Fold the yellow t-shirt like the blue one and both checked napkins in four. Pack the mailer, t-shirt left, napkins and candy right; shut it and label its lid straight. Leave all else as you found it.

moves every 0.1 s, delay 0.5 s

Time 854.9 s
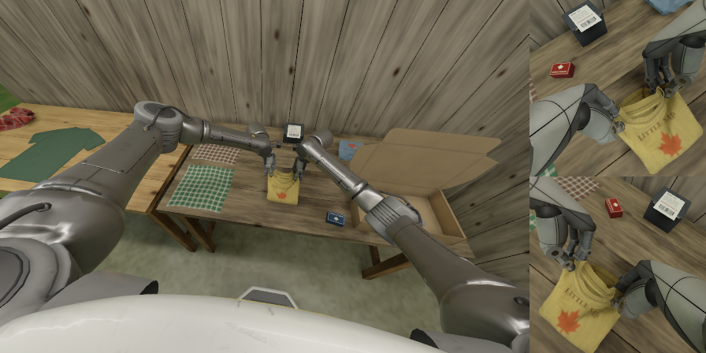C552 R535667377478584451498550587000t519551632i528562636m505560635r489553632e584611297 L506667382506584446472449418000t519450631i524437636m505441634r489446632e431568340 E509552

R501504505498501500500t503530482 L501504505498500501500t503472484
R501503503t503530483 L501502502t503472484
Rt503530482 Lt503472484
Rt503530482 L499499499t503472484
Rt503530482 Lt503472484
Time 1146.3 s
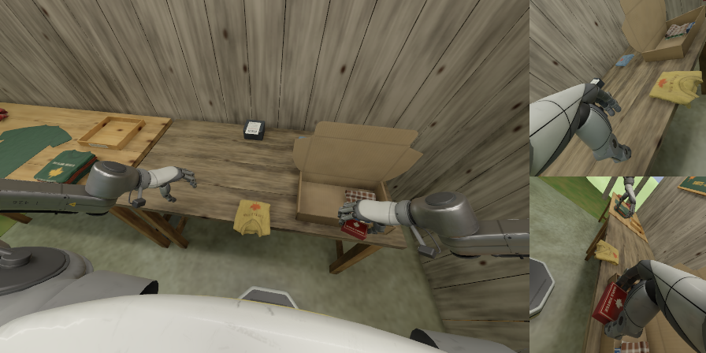C552 R572638306502600508412498548067t512508634i525592635m507592635r489589631e646531258 L422638339506600507436509423068t512491634i525407636m507406635r488406631e347537275 E509552

Rt499510500
Rt499510500
Rt499511500
Rt499511499m500498500
Rt499511499
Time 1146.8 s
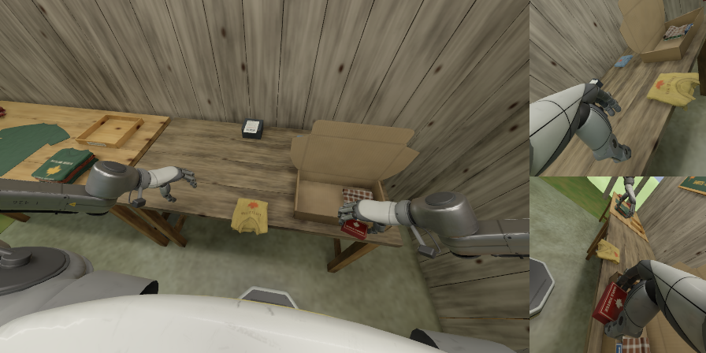C552 R573638305503600508412499548067t512509634i525592636m507593635r489589631e649531256 L423638339506600507436509423068t512491634i525407636m507406635r488406631e350537273 E509552

Rt498510500
R501499499t498510500m500497500
R507500505500499500500t498510500
R514500513500497500500t498511500
R519501519500496500500t498511500
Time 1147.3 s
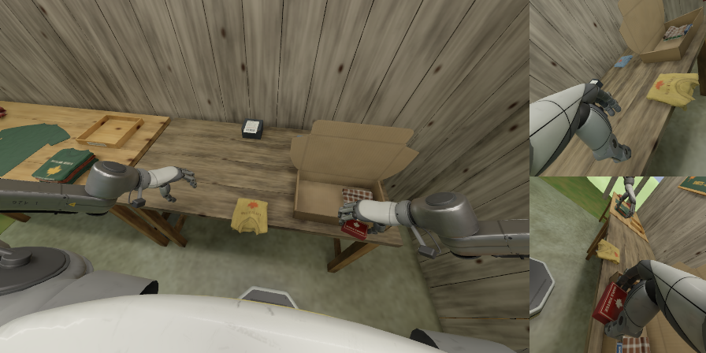C552 R573638306503600508412498548067t512509634i525592636m507593635r489589631e649531256 L423638339506600507436509423068t512491634i525407636m507406635r488406631e350537273 E509552

R521503522500495500500t498511500
R522504524501494500500t498510499
R524506524501494500500t498510499
R524507523500494500500t498510499
R522508522500493499500t498511500
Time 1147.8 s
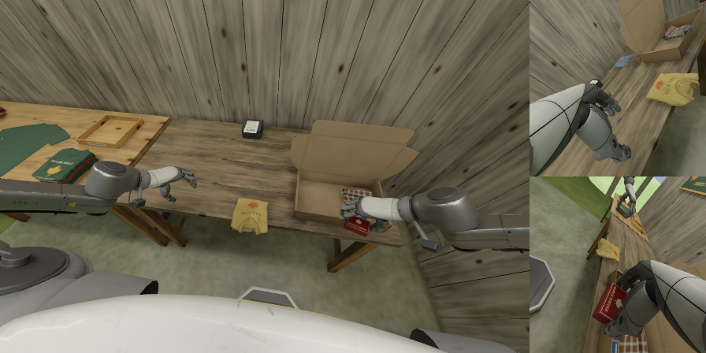C552 R577638310502600508411499546067t512509634i525592636m507593635r489589631e649530256 L423638339506600507436509423068t512491634i525407636m507406635r488406631e350537273 E509552

R520509520501493499500t498511500
R518511518501493500500t498511500
R515512514500493500500t498510499
R511511510500493499500t498510499
R508512508501495499500t498510499
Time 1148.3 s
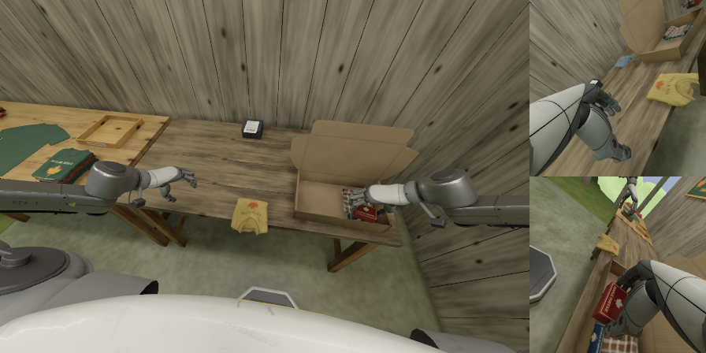C552 R589642323501600508406498535067t512509634i525592636m507593635r489589631e648532260 L423638339506600507436509423068t512491634i525407636m507406635r488406631e350537273 E509552

R506513505501497500500t498511500
R505513503500498500500t498511500
R504513502500498499500t498511500
R502512502501498499500t498510499
R501510500501498500500t498510499
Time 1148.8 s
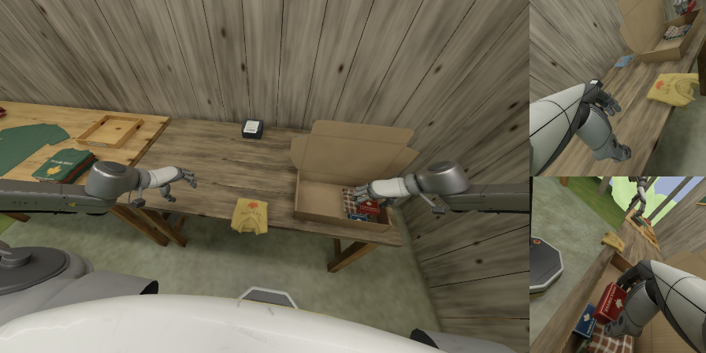C552 R597648331500600509402499522067t512509634i525592636m507593635r489589631e646538267 L423638339506600507436509423068t512491634i525407636m507406635r488406631e350537273 E509552

R501505499t498510499
R500501499500500500500t498511500
Rt498511500
Rt498511500
Rt498510500
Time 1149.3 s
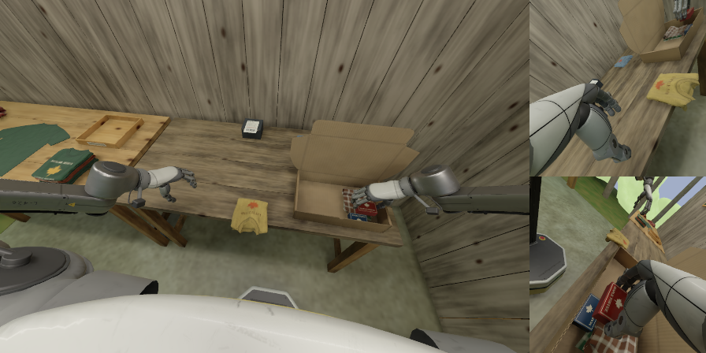C552 R599656333500600509402499518067t512509634i525592636m507593635r489589631e645544270 L423638339506600507436509423068t512491634i525407636m507406635r488406631e350537273 E509552

Rt498510499
Rt498511499
R499499499t498511499
Rt498510500
Rt498510500
Rt498510500
Rt498511499
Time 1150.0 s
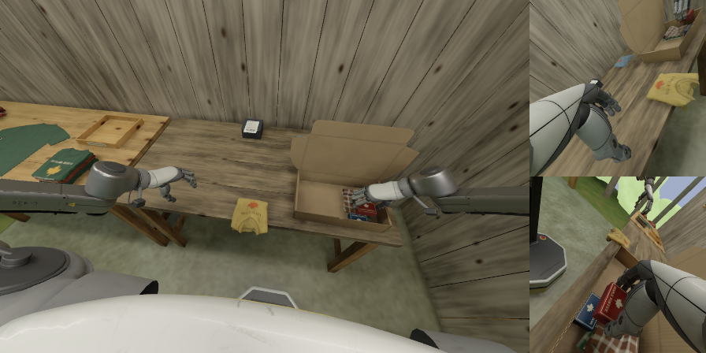C552 R599657333500600509402498517067t512509634i525592636m507593635r489589631e645546271 L423638339506600507436509423068t512491634i525407636m507406635r488406631e350537273 E509552

R500500499t498511499
R500502499t498511499
R500504499t498510500m499497500
R500505499t498510500
R500505499t498510500
R501504499500500500500t498511500
R501504499t498511500
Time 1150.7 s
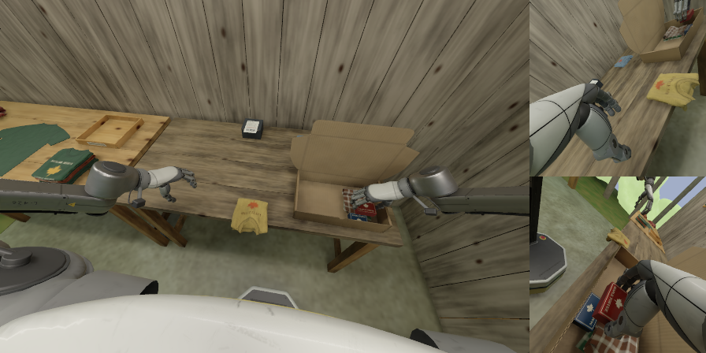C552 R599657333500600509402498517067t512509634i525592636m507593635r489589631e645546271 L423638339506600507436509423068t512491634i525407636m507406635r488406631e350537273 E509552

R500505499t498511499
R500505499t498511499
R500504499t498510499
R500504499t498510500
R500505498t498510500
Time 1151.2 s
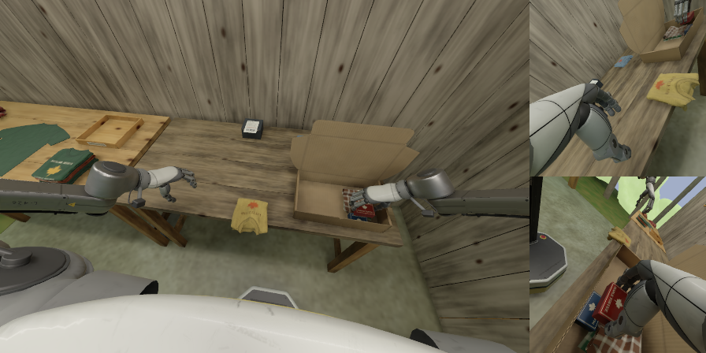C552 R599660333500600509402498517067t512509634i525592636m506593635r489589631e644548271 L423638339506600507436509423068t512491634i525407636m507406635r488406631e350537273 E509552

R500505498t498511500
R500505499t498511499
R500505499t498511499
R500504499t498511499
R500504499t498510500m500497500
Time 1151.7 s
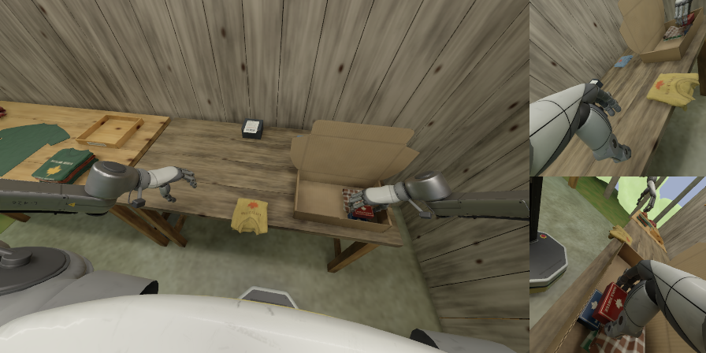C552 R599663333500600509402498517067t512509634i525592636m506593636r489589631e644551272 L423638339506600507436509423068t512491634i525407636m507406635r488406631e350537273 E509552

R500505499t498510500
R500505499t497511500
R500504499t497511499
R500504499t497511499
R500505499t497511499
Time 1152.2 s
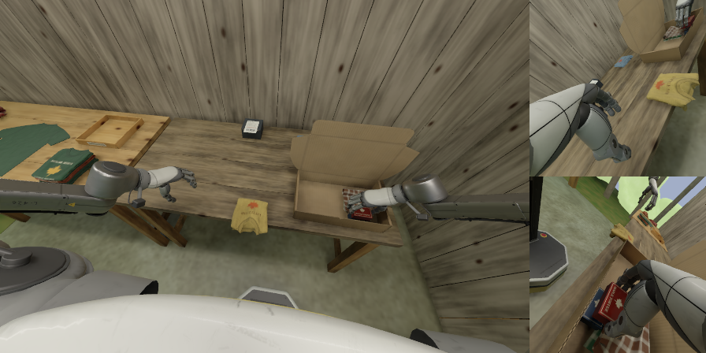C552 R599666333500600509402498517067t512509634i525592636m506593636r489589631e644553272 L423638339506600507436509423068t512491634i525407636m507406635r488406631e350537273 E509552

R500505498t497510499
R500504498t497510500
R500502499t497511500
R500499499t497511500
Rt497511499
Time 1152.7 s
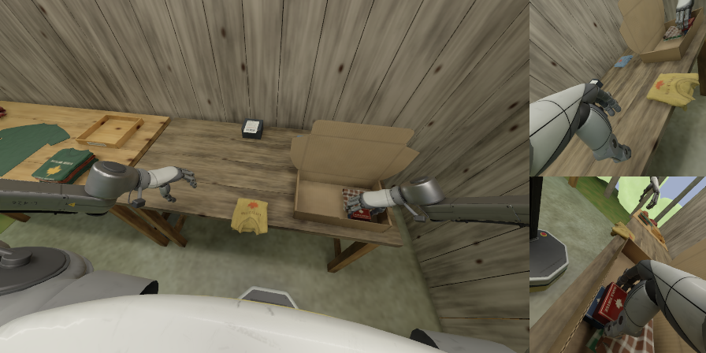C552 R599669333500600509402498517067t512509634i525592636m506593636r489589631e643556273 L423638339506600507436509423068t512491634i525407636m507406635r488406631e350537273 E509552

Rt497511499
Rt497511499
Rt497510500
Rt497510500
Rt497510500
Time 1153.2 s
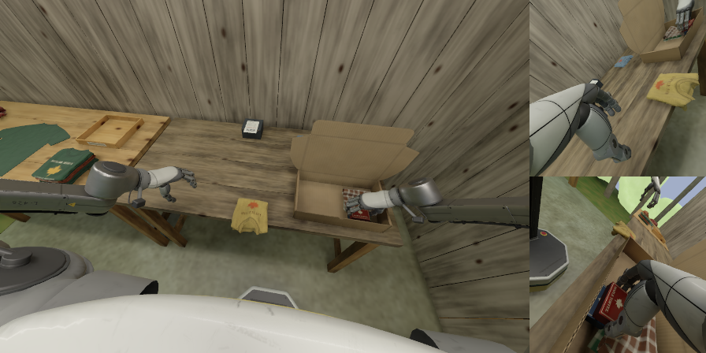C552 R599671333500600509402498517067t512509634i525592636m506592636r489589631e643557273 L423638339506600507436509423068t512491634i525407636m507406635r488406631e350537273 E509552

R501500499499500501500t499505500i500497500m500499500
Rt500500499i500501500m500501500r500501500
Rt500499500
Ri500501500m500501500r500501500
Rt500499500i500501500m500501500r500501500
hold
Rt499497500i500504500m500504500r500505500
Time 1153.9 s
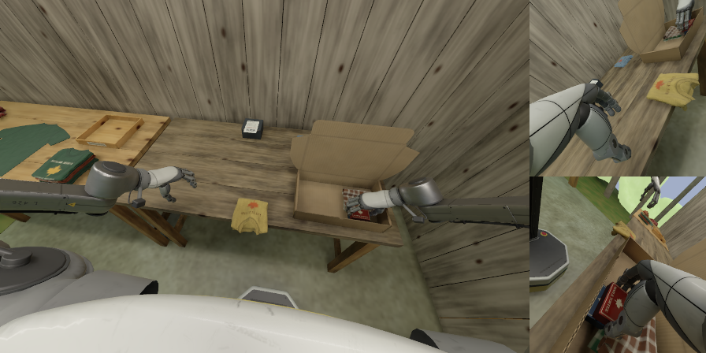C552 R599671333500600508402498517068t512508634i525592636m506593636r489589631e643557273 L423638339506600507436509423068t512491634i525407636m507406635r488406631e350537273 E509552

Rt499494500i500507500m500507500r500511500
Rt499495500r500510500
hold
hold
hold
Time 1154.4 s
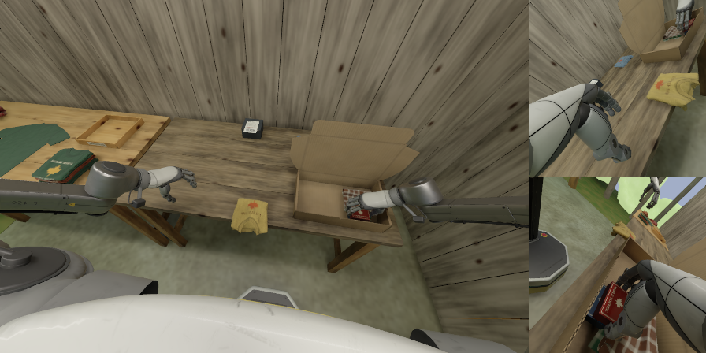C552 R600671333499600508402498517072t511506634i525594636m506594636r489590631e643557273 L423638339506600507436509423068t512491634i525407636m507406635r488406631e350537273 E509552

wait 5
R500496499
R500492499
R500489498
R500486498
R499482498
R499480498
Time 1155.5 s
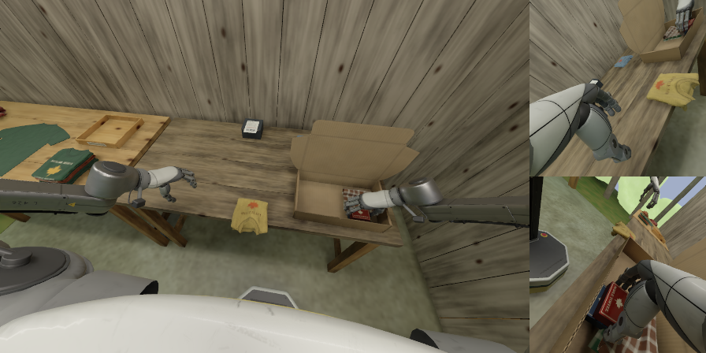C552 R600671333499600508402498517084t510501634i525601636m506601636r489601631e643557273 L423638339506600507436509423068t512491634i525407636m507406635r488406631e350537273 E509552

R499479497500501500500
R498478497499502501500
R496476495499504501500
R493477493499504501500
R493479493499504501500
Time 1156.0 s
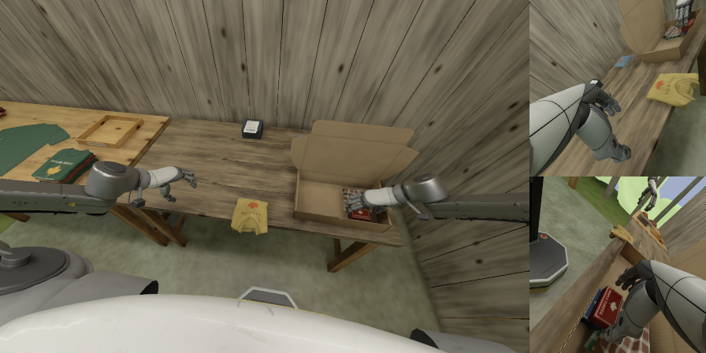C552 R599665333500600508402498517084t510501634i525601636m506601636r489601631e644552272 L423638339506600507436509423068t512491634i525407636m507406635r488406631e350537273 E509552

R494483494499503501500
R496490496499502501500
hold
hold
hold
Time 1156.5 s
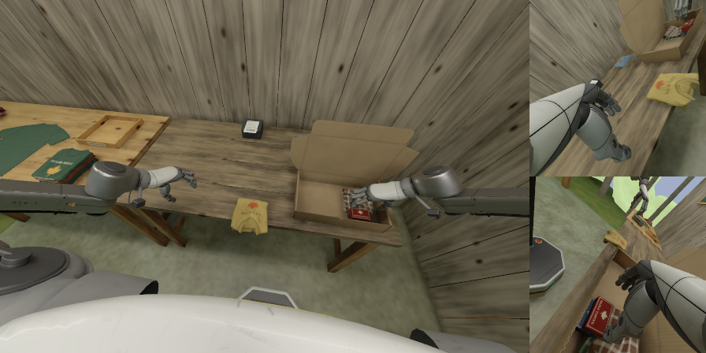C552 R597653331499600507403497522084t510501634i525601636m506601636r489601631e646543268 L423638339506600507436509423068t512491634i525407636m507406635r488406631e350537273 E509552

R496497494500502501500 L502500496501499499500t500501500i500499500
R492494490500504503500 L503502492502498497500m500499500r500499500
R489493487500506503500 L503503490503498496500i500499500
R487493486500506503500 L504504490503498496500t500501500i500499500r500499500
R486494486500507504500 L505504490503497496500r500499500
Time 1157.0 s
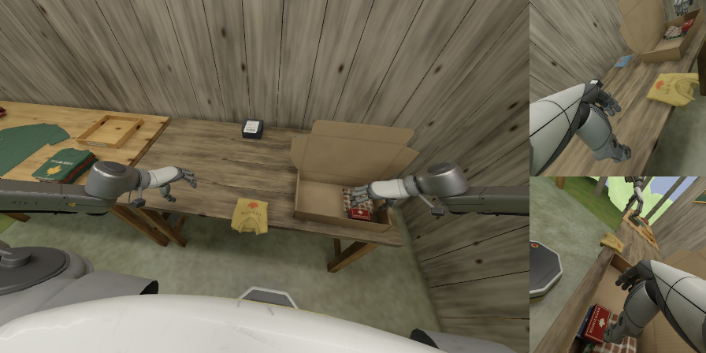C552 R596648329498600506403497526084t510501634i525601636m506601636r489601631e646539266 L423638339506600507436509423068t512491634i525407636m507406635r488406631e350537273 E509552

R485495486500507505500 L505505490503497496500t500502500i500499500m499499500
R483496486500508505500 L506505488504497495500
R481496485500508505500 L506506487504497495500i500499500m500499500r500499500
R478496484500509505500 L507507487504497494500m500499500
R476497483501509505500 L508507488504497494500i500499500m500499500r500499500
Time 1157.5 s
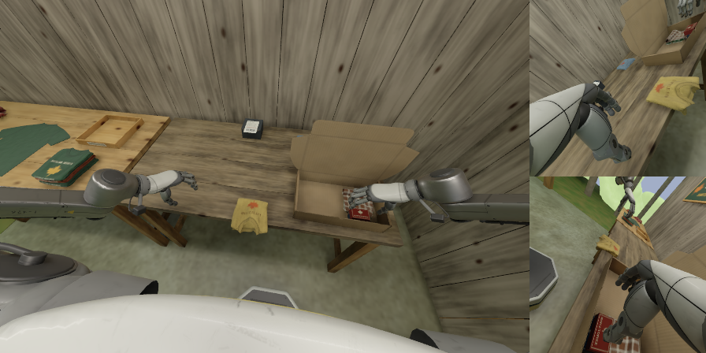C552 R591646325495600506406493533084t510501634i525601636m506601636r489601631e648539261 L425639336510599511439515422070t512492634i525406636m507406635r488405631e348541270 E509552

R475498484501510505500 L508508487504496494500
R474499485500510506500 L509509487505496494500t500501500i500498500m500499500r500499500
R473501485502510507500 L509509488505496494500m500499500
R473502486504510508500 L509508488504497495500
R472503486506510509500e497556463 L509509488504497495500t500501500m500499500r500499500
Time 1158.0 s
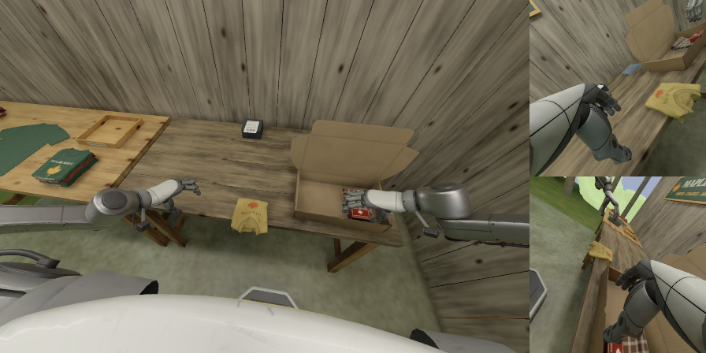C552 R581644317487599507413485547084t510501634i525601636m506601636r489601631e651543252 L428642330518596519446526420073t511494634i525405636m506405635r488404631e346549264 E509552

R466506485507512510500 L510510488505496494500e502524492
R461510485508513510500 L511511488505496493500t500501500m500499500r500499500
R458512485508513510500 L511512488505496493500
R456514486508514511500i500501500r500501500 L512513488506496494500t500501500i500499500m500499500r500499500
R455516487508514511500 L512514489507497495500
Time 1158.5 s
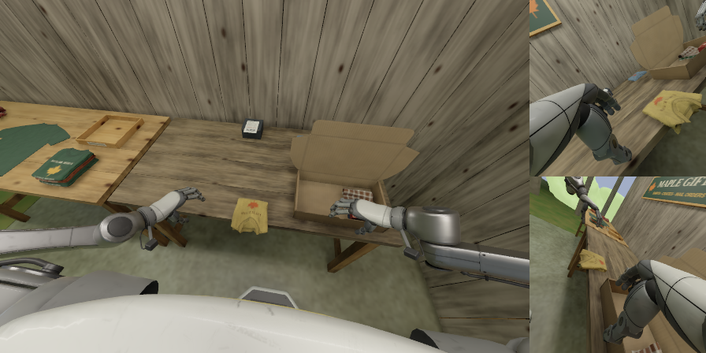C552 R566644310478597513426475562084t510501634i525601636m506601636r489601631e653560238 L433647325527592528455538419075t511494634i525403636m506403635r488403631e346560258 E509552

R456517489508514511500 L513514489508498495500t500501500m500499500
R458516491508513511500 L513515489509498495500
R461516493508512510500 L513515489508498495500t500502500i499499500r500499500
R464516495509511507500 L514515489508498495500
R467517497510511505500 L514516490508498495500i500499500m500499501r500499500
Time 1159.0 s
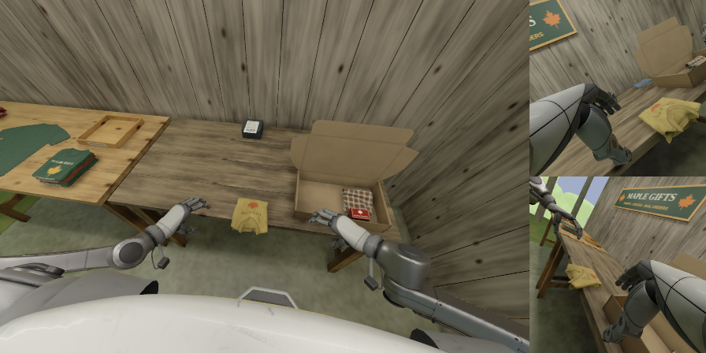C552 R545649304465588532449454572085t510501634i525601636m506601636r489602631e640600214 L440653319535585539466551421077t511495634i525403636m506402635r488402631e348575252 E509552

R469518498509510504500 L514516491508498496500i500499500m500499501r500499500
R476514498507508503500 L511513492506499497500m500499500
R488506500e457495493 L507506496
Re502500500
Re513502501
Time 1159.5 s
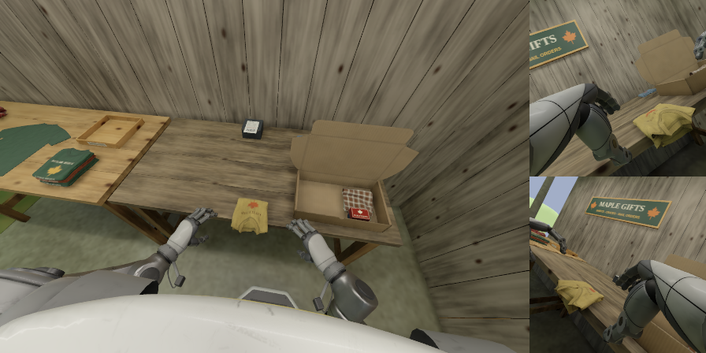C552 R523657301461575553476436573085t510500634i525602636m506601636r489602631e591631182 L447661315541574554475565429079t511497634i525401636m506401635r488401631e354593246 E509552

R502499500500500500500e510501500
Re507501500
R499499499
hold
R500501499 L501500499501499500500r500499500
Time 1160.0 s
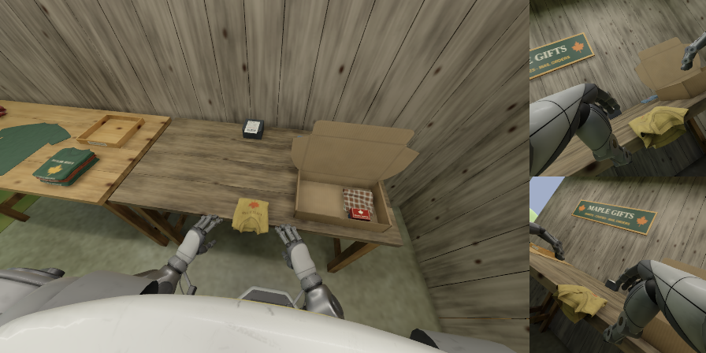C552 R514663301465568565486428568085t510500634i525602636m506601636r489602631e553631171 L453666312543567561480573434081t511498634i525401636m506400635r488400631e360602244 E509552

R491507499503503501500e482497498 L506506497503499498500
R482513499506506502500e466495498 L510512494505499497500
R485511499505505502500e476497499 L508509495504499498500
R494504499e496500500
Re507501500
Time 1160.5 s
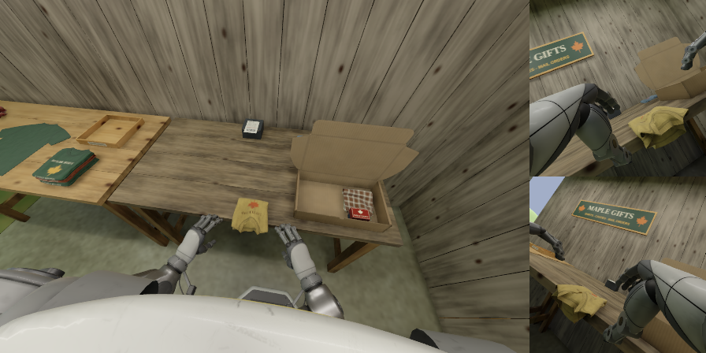C552 R514663301465568565486428568085t510500634i525602636m506601636r489602631e556631170 L452666312543567560479572434081t511498634i525401636m506400635r488400631e359602244 E509552

Re508501500 L503499500500500500500
R502500500e507501500
Re505500499
Re504500499
L500499499
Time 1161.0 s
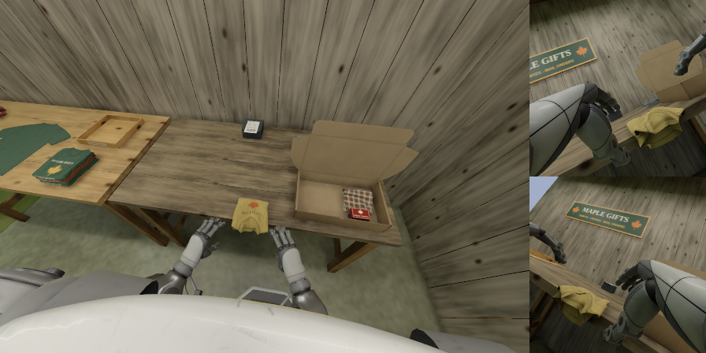C552 R509667301467562571492423564085t510500634i525602636m506601636r489602631e548630170 L455670311544562565483577438081t511498634i525401636m506400635r488399631e363607242 E509552

Re502499498
hold
R497501500501501500500e508501501 L502502499501500500500t500501500i500499500m500499500
R488508500504504501500e532510514 L507507497504499498500
R479514500506506503500e547517529 L511512495506499497500t500501500i500499500r500499500
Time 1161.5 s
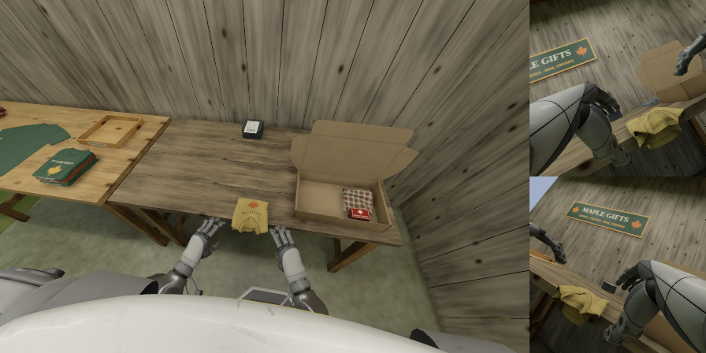C552 R508667301467562571492423564085t510500634i525602636m506601636r489602631e551631170 L455670311544562565483577438081t511498634i525401636m506400635r488399631e363608242 E509552

R482520499505507502500e535518534 L513514494506499497500
R483518499506506502500e515514531 L512513495505498497500t500501500i500499500m500499500
R483516499506506502500 L511512495505498497500
R484515500506505502500 L510512495505499498500t500501500i500499500m500499500r500499500
R487514500505505502500 L509511496504499498500
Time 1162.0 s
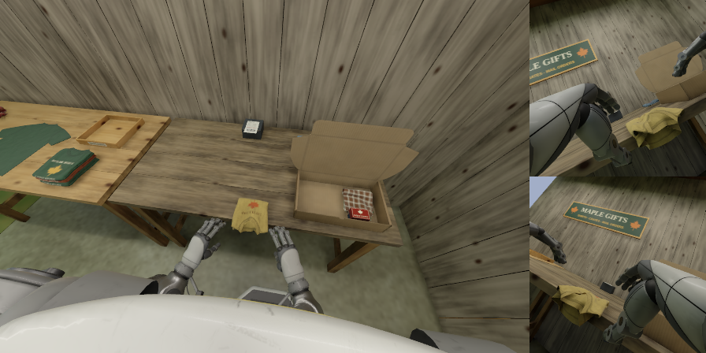C552 R506668302469560574494421561085t510500634i525602636m506601636r489602631e557632172 L456671310545560567485578440082t511498634i525400636m506399635r488399631e365610242 E509552

R490511501504504501500 L507508497503499498500
L505504498
hold
hold
hold
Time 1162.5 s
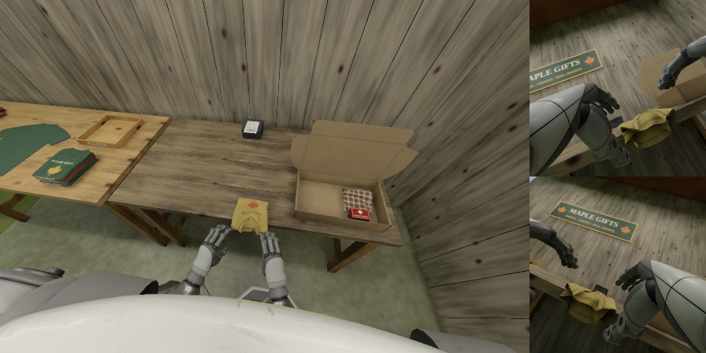C552 R497677302476550583505415552085t510500634i525602636m506601636r489602631e565640188 L462678308546550574491585449085t510500634i525399636m506398635r488398631e374620241 E509552

R500500499
hold
L500500500
hold
hold
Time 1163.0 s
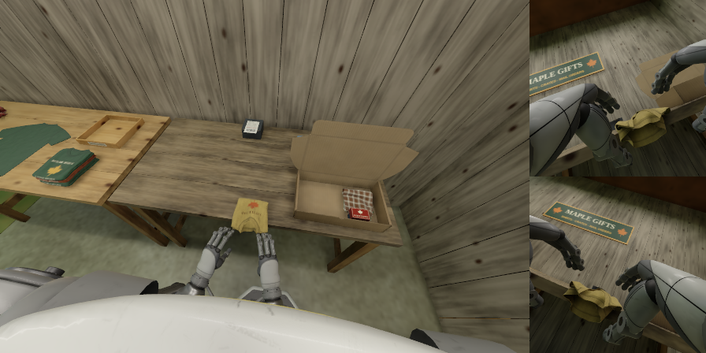C552 R494680302479547586507413549085t510500634i525602636m506601636r489602631e562642192 L464680307546547575493587451085t510500634i525398636m506398635r488398631e377623240 E509552

R499501501501499501500t500499500m500501500 L503501501501500500500t500502500i500498500m500498500r500498500
R497502503503499501500t500498500i500502500m500502500r500502500 L504502502503500500500t500503500i500497500m500497500r500497500
R497503505504499501500t499497500i500503500m500504500r500504500 L505503503503499500500i500497500m500497500
R496504506504498500500t500499500i500501500m500502500r500502500 L506504503503499500500t500502500i500497500m500497500r500497500
R495505506504497500500t500497500i500503500m500503500r500503500 L507505504504499500500t500502500
R495505507504498501500i500502500 L507505505505498501500t500503500i500498500m500497500r500497500
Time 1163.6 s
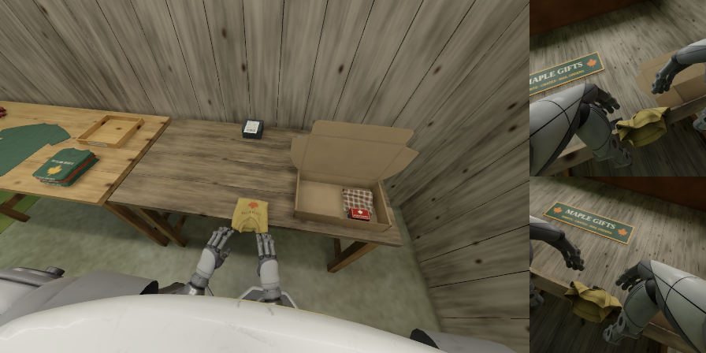C552 R494680302479547586507413549085t510500634i525602636m506601636r489602631e561642192 L464680307546547575493587451085t510500634i525398636m506398635r488398631e377623240 E509552

R496505509505498501500t499496500i500504500m500504500r500503500 L506505507505498501500i500498500
R496504510505497501500t500499500i500501500m500502500 L506505508505498500500t500502500i500498500m500497500r500498500
R497504511505497501500t500498500i500503500m500503500r500503500 L507504510505498500500t500502500i500498500r500498500
R498504512506497500500t500498500 L507503511505499500500t500502500i500498500m500498500r500497500
R498503513506497500500t499497500i499503500m500503500r500503500 L507503511506499500500t500502500i500498500m500498500
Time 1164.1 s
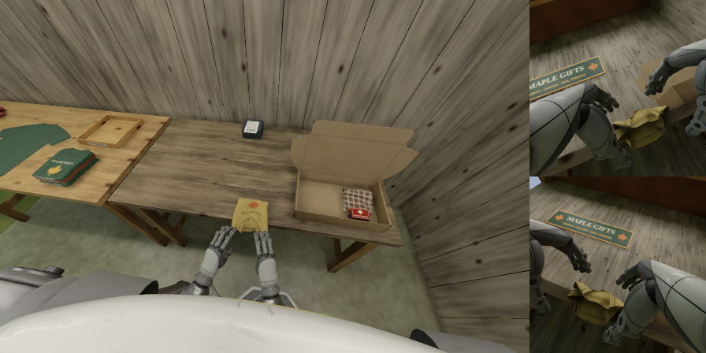C552 R491682305475541588506410544091t510497634i525605636m506605636r489606631e562644199 L466682309545542579494590456094t510504634i525393636m506394635r488393631e381627242 E509552

R500501513505497501500 L506502511505498500500
R501500513 L505500513503499500500
R501499514 L504499514
R502499515 L504499516
R503500515 L504499516
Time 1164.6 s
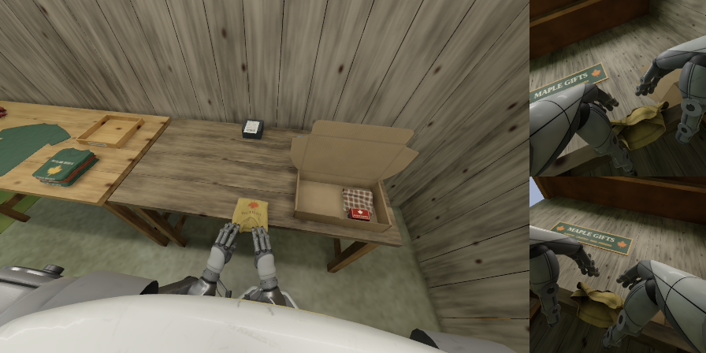C552 R489684311471531590506406535101t509493634i525610635m506609636r489610631e561646211 L469684314543534584495593465102t509508634i525389635m507390636r488390632e389632245 E509552

R503499514e501501514 L504499516
R502498514 L504499516
R502499513 L504499515
R502499513 L504499514
R502499511 L503499512
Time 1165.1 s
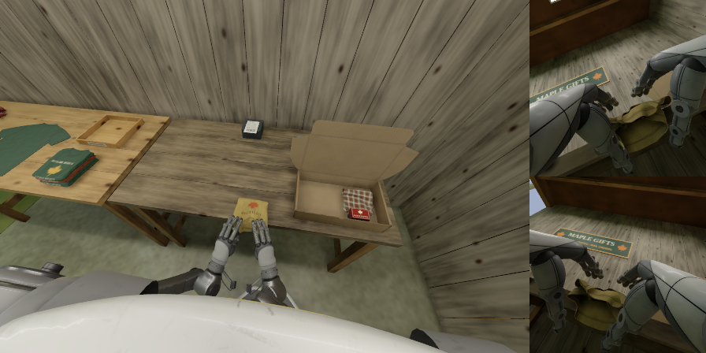C552 R489684319468527591506405530103t509491633i524610636m506611636r489612632e561647220 L471685322542529586495595470104t509509633i525389635m507389636r488388632e393635250 E509552

R502499509 L502499510
R502499505
L501499501
hold
hold
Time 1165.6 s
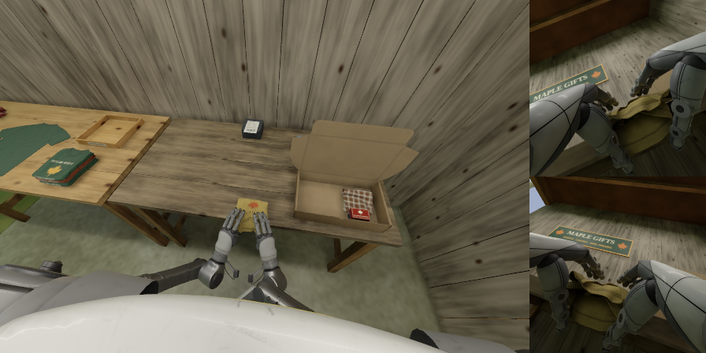C552 R490684327468527591506405531103t509491633i524610636m506611636r489612632e560647226 L473685331542529586495595470104t509509633i525389635m507389636r488388632e396635255 E509552

hold
hold
hold
hold
R500498500 L501499501
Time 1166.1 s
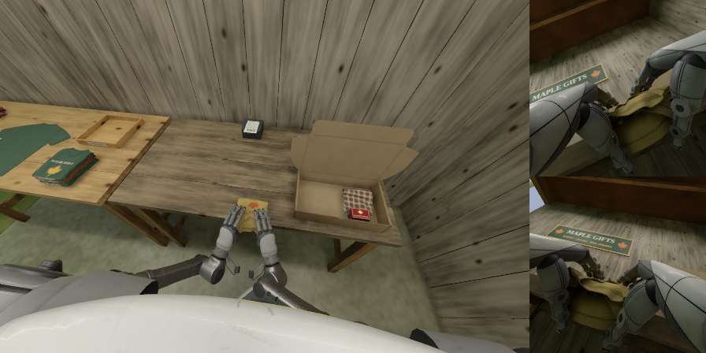C552 R490684330468527591506405531103t509491633i524610636m506611636r489612632e560647228 L474685334542530586495595470104t509509633i525389635m507389636r488388632e396635257 E509552

R499498501 L502499503
R499498501501500499500 L502498504500499500500
R499498500t500501500i501501499m500499499r500499500 L502498503i500501500m500501500
L501497500t500497501i500503501r501503500
R500497498t500502501 Lt500493502i500506502m500502500r501506500
R501496498t500502501i500504499m500499501r500497500 L500496497t500499500i500502500r500502500
R501496498t500507501i500502499m500498500r500495500 L500494497t500498500i500501500r500502500
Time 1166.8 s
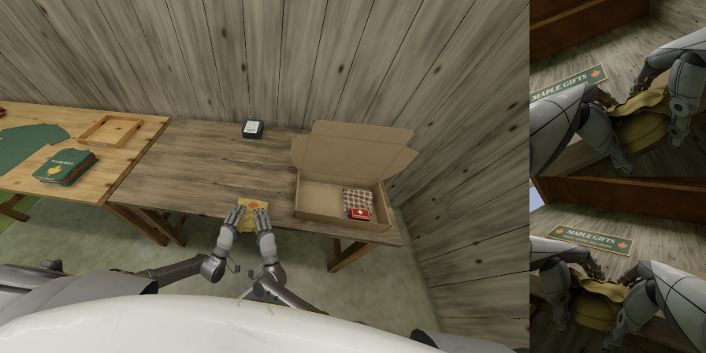C552 R490684330468527591505405531103t509491633i524610636m506611636r489612632e560647228 L474685335542530586495595470104t509509633i525389635m507389636r488388632e397635258 E509552

R501497497t500502500i500503499m500497500r500499500 L500494496t500503499i500496499r500499500
R501497496i500498500r500499500 L500495495t500499500i500500499m500502500r500500499
R500497497i500496499m500497500r500498500 L500496495t500497501i500502500m500501500r500503500
R500497497i500496500 L499497494t500501500i500499500r500501500
R500498496t500502499i500496499m500495500r500496500 L499498494t500498500i500501500m500503500r500503500
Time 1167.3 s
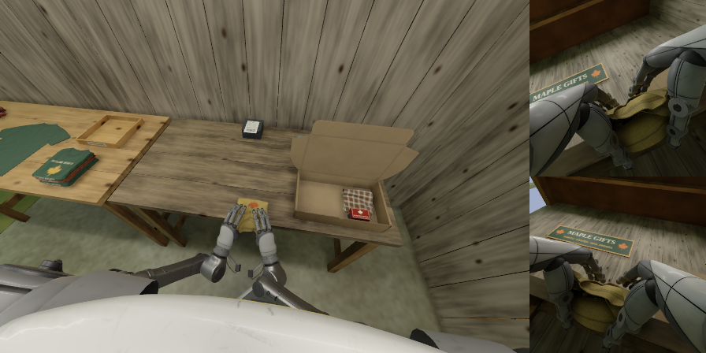C552 R489683330468527591505405530100t509493634i525609636m506610635r489609631e560647228 L474683335541530586496595469097t509505634i525393636m507391636r489392632e396635258 E509552

R501498496i500497500 L500498494t500498499i500504500m500505500r500503500
R501498496t501503499i500497500r500497500 L500499494r500503500
R501498496t501504500i500497500m500497500r500497500 L500499493t500498500i500503500m500505500r500504500
R500499496m500498500r500495500 L499499493t501496500i500503500m500505500
R500498496i500499500m500499500r500499500 L499499494i500503500m500505500r500504500
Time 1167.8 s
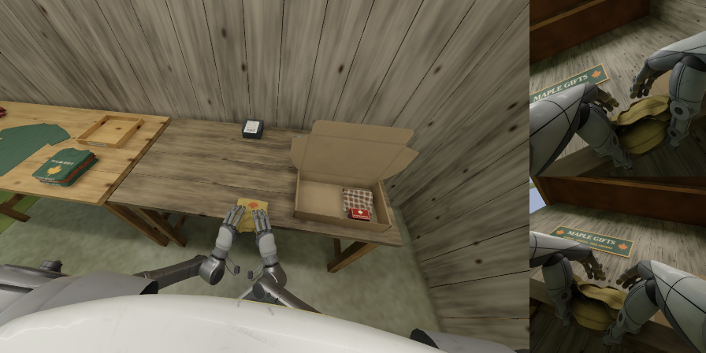C552 R489682329468527591505405530093t510496634i525605635m506605635r489606631e561647226 L473682333541530586495595469097t509505634i525391636m506392635r489394631e394634256 E509552

R501498497t501504500i500497500m500497500r500498500 L500499496t501497500i500503500m500504500r500503500
R501498497t501505500i500495500m500495500r500496500 L501498497t501496500i500503500m500504500r500504500
R501498498t501505500i500495500m500495500 L501498498i500503500m500504500r500504500
R501497498t501505500i500496500m500495500r500495500 L500498498t501496500i500503500m500504500r500504500
R501497498t500505500i500497500m500499500r500494500 L500497498t501496500i500503500m500503500r500503500
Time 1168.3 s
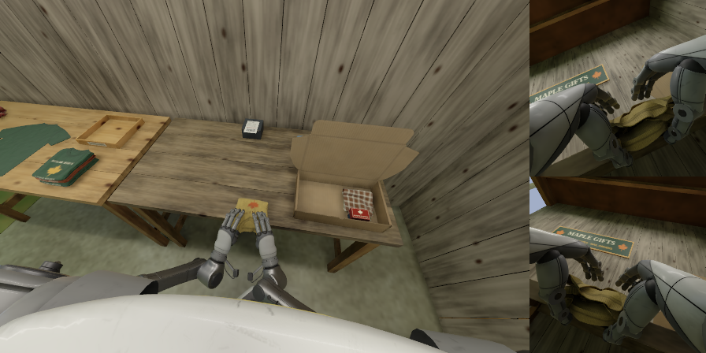C552 R489681327468527591505405530083t510501634i525600635m506600635r489599631e561647225 L473681330541530586495595469084t510499634i525398636m506400635r489400631e393634254 E509552

R501497497t500501500i500499500r500499500 L500497498t501496500i500503500m500504500r500504500
R501497498t500502500i500497500m500497500r500498500 L500497498t501496500i500503500
R501497498t501505500i500495500m500495500r500497500 L500497498t501496500i500503500m500504500r500504500
R501497498i500495500m500495500r500495500 L500497498t501496500i500503500m500503500r500503500
R501497498t501505500i500495500m500495500r500495500 L500496498t501496500i500506500m500504500r500504500
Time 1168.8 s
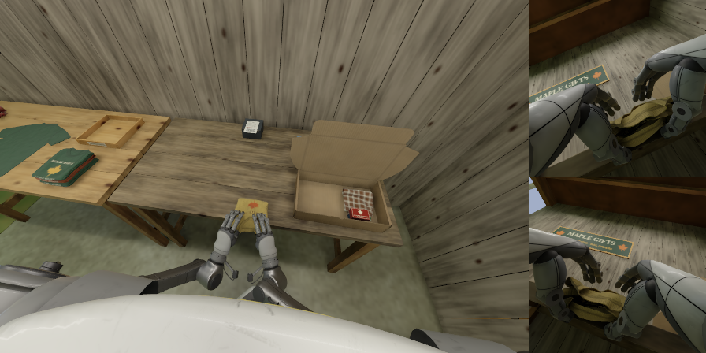C552 R489680326468527591505405530070t512508634i525593635m506594635r489594631e561647223 L472681329541530586496595469073t511494634i525403636m506407635r489406631e393634253 E509552

R501497498t500502500i500499500m500499500r500495500 L500496499t501496500i500504500m500504500r500504500
R501497498t500506500i500496500m500499500r500495500 L500496499t501496500i500503500m500504500r500504500
R501497498t500501500i500498500m500498500r500499500 L500496499t501496500i500504500m500503500r500503500
R501496499t500503500i500495500m500495500r500497500 L500496499t501496500i500504500m500504500r500504500
R501496499t500503500 L501496499t501496500i500505500
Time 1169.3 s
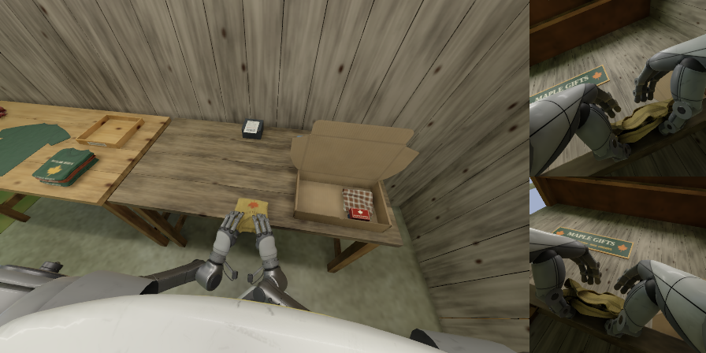C552 R489679325468527591505405530059t513514634i525588635m506589635r489588631e562647222 L472680328541530586496595469062t512488634i525408636m506412636r489411631e392633253 E509552

Rm500495500 L501496499t500499500i500501500m500501500r500503500
Rt500504500i500498500m500499500r499496500 Lt500494499i500504499m500502499r500505500
Rt500499500i501500500r499499500 Lt500499500m501500500r499500500
Rt500501500i500499500m500499500r500499500 Lt500497500m500502500r500501500
Rt500500501i500501500r500502500 Lt500501500m500499500r500497500
